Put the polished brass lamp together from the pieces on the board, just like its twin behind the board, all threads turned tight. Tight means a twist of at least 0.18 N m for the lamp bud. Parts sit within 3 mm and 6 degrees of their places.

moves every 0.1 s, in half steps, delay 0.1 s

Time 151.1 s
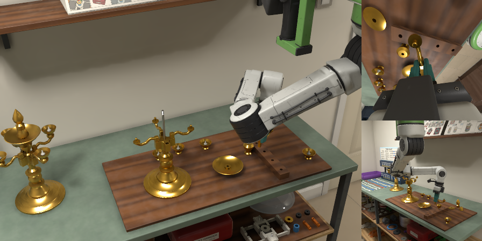C533 R566732568488598484584501445013e545667500

R493474396499420498500e511468396
R488474405499420498500e515464401
R484474416499420498500e523470406
R479476429500420500500e535486412
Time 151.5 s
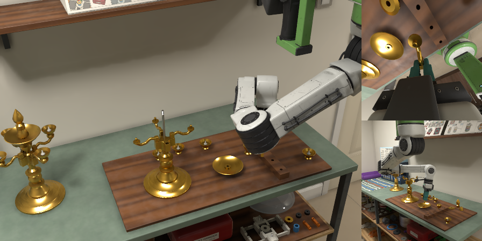C533 R564726548500598480600500501013e548660479

R474476439500420500500
R471476447500422500500e534484436
R466478456500422500500e527476445
R462478466500420500500e528488453
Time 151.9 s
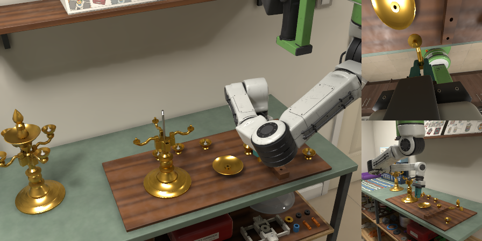C533 R558722537511598484583500556013e555657464

R459478474500420500500
R455478482500422500500
R452480488500422500500
R447480492500422500500
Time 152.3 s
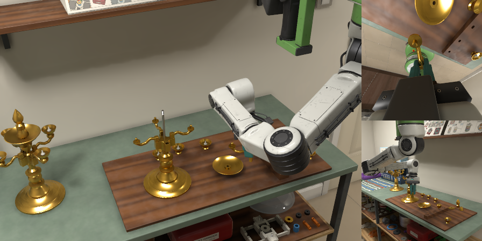C533 R548717532518598493538500593013e561659458

R444480495500422500500
R440480497501420502500e509506496
R439480500499420503500
R435478501499422503500
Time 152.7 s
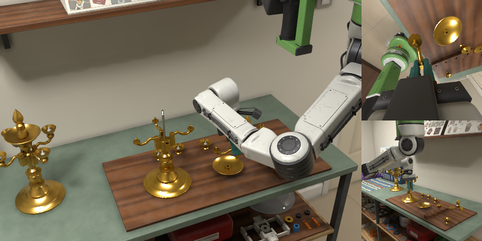C533 R536713532519598504480500598013e563661457

R432478503500422500500
R426476505500420500500e489500511
R422476506501420502500e484494513
R416476507499422503500
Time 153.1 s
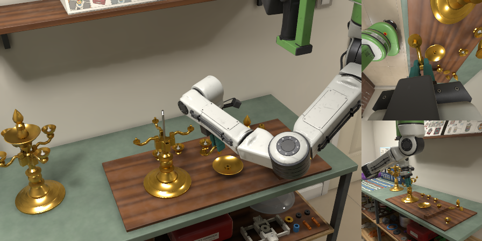C533 R520708533514598514429500570013e561661459

R412476509499422503500
R410474512499420503500
R408474513499420503500e467482531
R405474512500422500500e463474535
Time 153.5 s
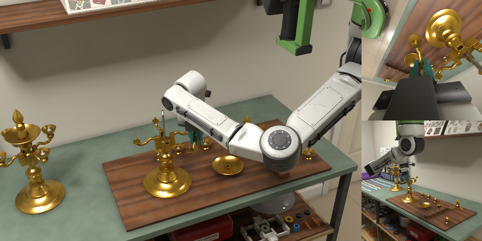C533 R501703535504598518402500519013e555659466

R407474511501424502500e463474537
R420480510499436503500
R438486508499450503500
R458492504498466501500
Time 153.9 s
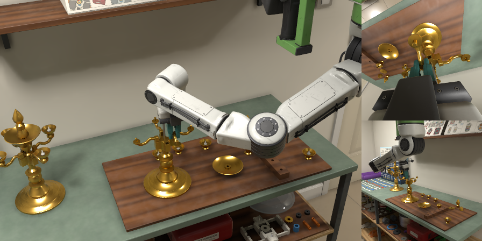C533 R484699537495598518404501472013e549655473

R477496501498480501500
R492500501e500508506
hold
hold
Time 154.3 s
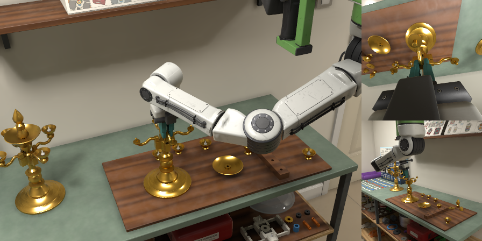C533 R481699537493598517407500464013e548655475

hold
R500498500500500500500
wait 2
R502502499
R499506498500502500500
R499510498
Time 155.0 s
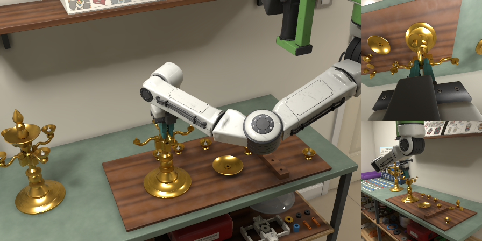C533 R481699537493598517407500464013e548656475

R500512500
R502512499
R502510499
R500508500
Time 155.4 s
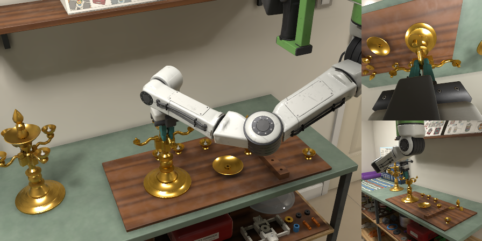C533 R481702537493598517407500464013e548657475

hold
hold
hold
R500508500
R500518500
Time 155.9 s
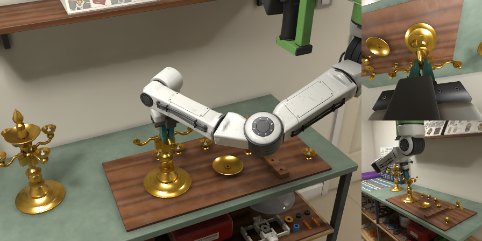C533 R481703537493598517407500464013e548658476

R500520500
R500514500
hold
hold
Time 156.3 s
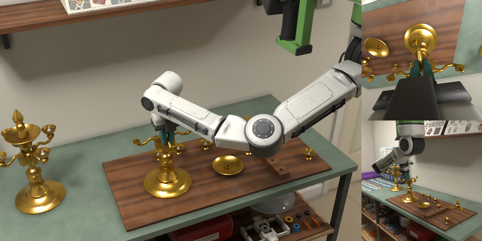C533 R481706537493598517407500464013e549659476

R502502499500500500539
hold
hold
R500500500
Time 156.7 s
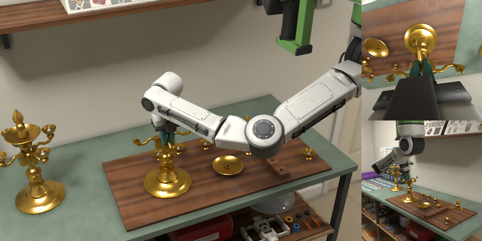C533 R481706537493598517407500464013e549659476

hold
hold
hold
hold
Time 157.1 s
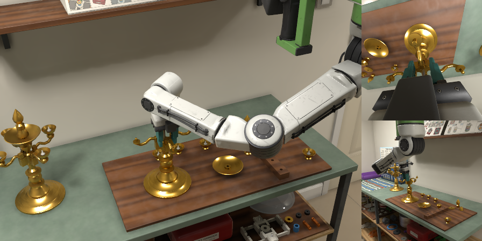C533 R481706537493598517407500464048e549659476

hold
hold
R500496500
R500472500
R504450500500502500500e491472493
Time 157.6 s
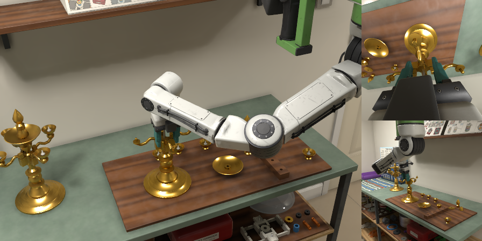C533 R481704537494598517407500464052e549659476

R523452499496510500500
R549472497488522496500
R583492496481538495500
R609506496474552494500e511494476
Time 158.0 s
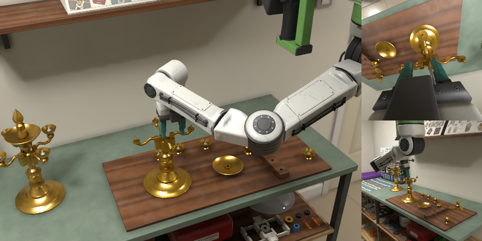C533 R491698537497599510402499480052e549655472

R621522504469560498500e503476477
R621534514468562501500e495472489
R614544528468562502500e482462508
R608548539472560505500e473468529
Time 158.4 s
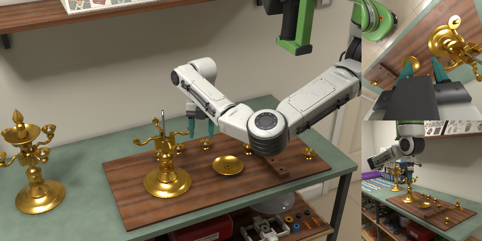C533 R516704540496599488403499524052e548650470

R600554547473560509500e469486550
R594556554474558511500e467504570
R587556563478558514500e466512590
R583554569480558515500e469516606
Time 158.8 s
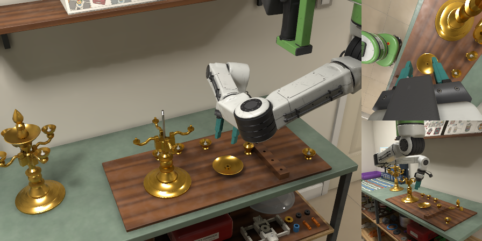C533 R536716551479595475422499563052e542649484

R580550577482560519500e472518625
R575546586484560520500e481522636
R568544595487560521500e493522648
R561538600490560522500e504518648
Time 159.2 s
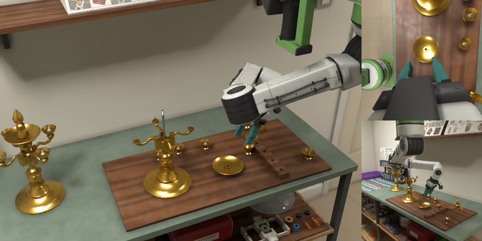C533 R551726569455587479457500590052e537653512

R551530591493552520500e513514629
R542524574496542517500e518510601
R527516549498526512500
R515508526500514504500
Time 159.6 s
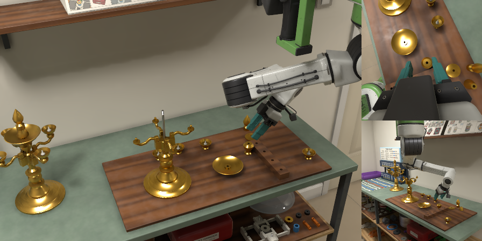C533 R560732585440579492486500599052e541656535

R506502510
R501500502500502500500
hold
hold
hold
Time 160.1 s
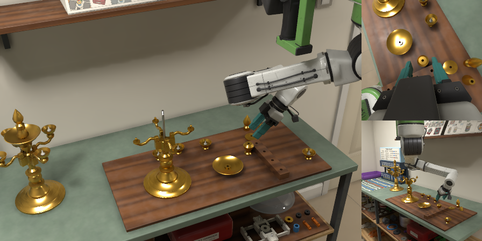C533 R561732586439579493489500599052e541656536

R488520498
R475542497
R472558496e504518490
R480562498e507520495
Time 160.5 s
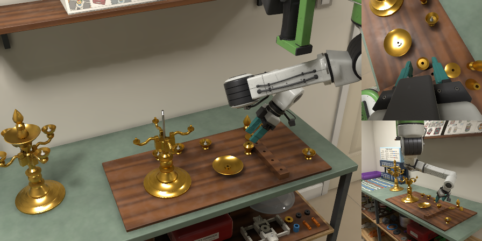C533 R557740586439579493489500599052e542658534

R488550498
R496530500
R500514500
hold
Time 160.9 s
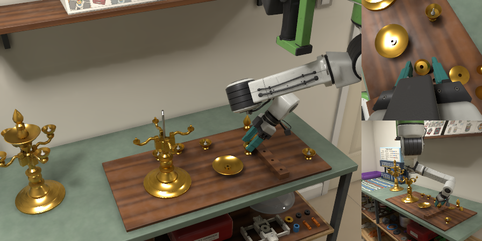C533 R555748585439579493489500599052e543662534

hold
hold
R500500500500500500460
R500500500500500500460
R500498500500500500460
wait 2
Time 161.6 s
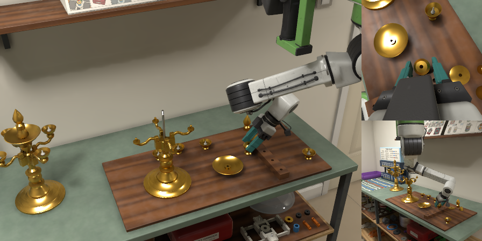C533 R555748586439579493489500599044e543662534

R501500497500500500460
R500500500500500500490
R500500500500500500490
R500494500500500500490
R500480500
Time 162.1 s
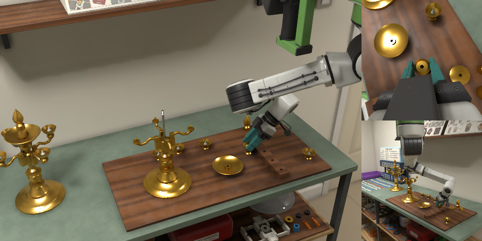C533 R556748585439579493489500599041e543662534

R490462502500502500500
R471448503500506500500e479456487
R444438506500510500500e471436477
R420434510500512500500e468424466
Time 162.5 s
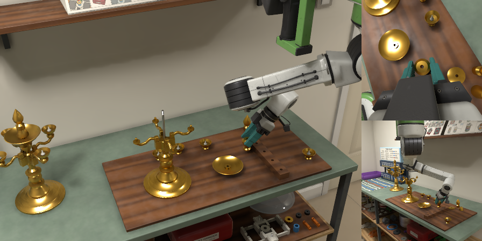C533 R551739586439579495492500600041e539653531

R403432512500514500500e471422456
R400430514500516500500e477424455
R400430514500516500500e482442442
R401430513501516502500e492472434
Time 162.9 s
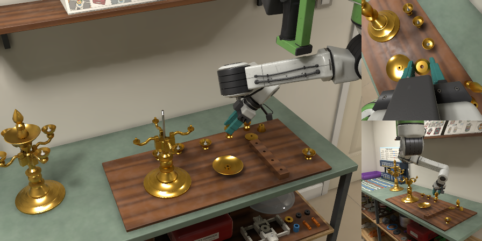C533 R531725589439579501503500600041e534638521

R401428513501514502500e498498429
R404426514501512502500e501502441
R406426513500510500500e502500458
R408422515500508500500e500490474
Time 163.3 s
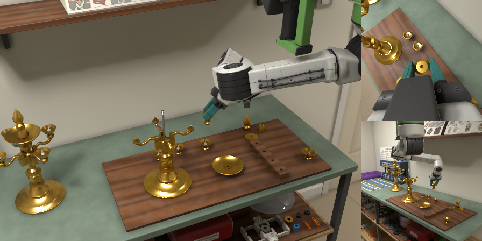C533 R510710592439579507513500599041e534638509

R411420511501506502500e500494480
R420416505501506502500e501496482
R430420484501514502500e506504456
R440422456501530502500e511492422
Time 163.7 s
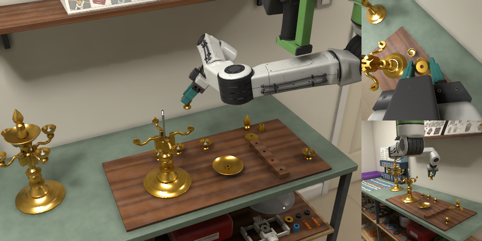C533 R492693594440579511518500598041e534637503

R451428430500544500500e519478390
R463434416500554500500e531476377
R472444408502558499500e542484374
R481452404502560499500
